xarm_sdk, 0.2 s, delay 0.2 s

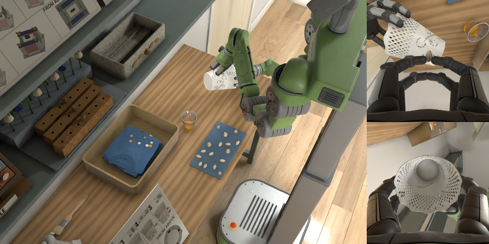R 437 -246 161, 57 81 14, -80 51 32, 112, tips 19 -65 147, 18 64 147, -18 64 147, -18 -62 147. L 468 -171 258, 31 -9 -95, 25 97 -2, 7, tips 18 13 131, 18 -10 131, -18 -5 130, -18 6 130. Base. Camera -22 1138 1606, 28 -55 -78, -87 -49 3
right.set_servo_cartesian([437.1, -246.3, 161.1, 66.4, 69.7, 122.8])
right.set_gripper_position(758)
right.move_thumb(18.7, -64.9, 147.1)
right.move_index(18.4, 63.6, 147.1)
right.move_middle(-18.4, 63.6, 147.1)
right.move_ring(-18.4, -62.4, 147.3)
left.set_servo_cartesian([467.9, -170.8, 257.8, -179.0, 18.6, 166.1])
left.set_gripper_position(49)
left.move_thumb(18.4, 13.0, 131.4)
left.move_index(18.4, -10.2, 131.5)
left.move_middle(-18.4, -5.5, 129.8)
left.move_ring(-18.4, 6.2, 129.5)
base.move(0.0, 0.0, 0.0)

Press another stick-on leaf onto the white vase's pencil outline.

right.set_servo_cartesian([437.0, -246.3, 161.6, 65.8, 69.7, 122.3])
right.set_gripper_position(654)
right.move_thumb(17.5, -39.7, 150.3)
right.move_index(18.4, 18.8, 148.0)
right.move_middle(-17.4, 20.8, 148.1)
right.move_ring(-18.4, -25.1, 148.4)
left.set_servo_cartesian([497.0, -187.2, 243.1, -179.3, 19.8, 172.0])
left.set_gripper_position(0)
left.move_thumb(18.3, 4.0, 125.4)
left.move_index(18.4, 3.8, 123.0)
left.move_middle(-18.4, 4.0, 123.7)
left.move_ring(-18.4, -3.8, 124.0)
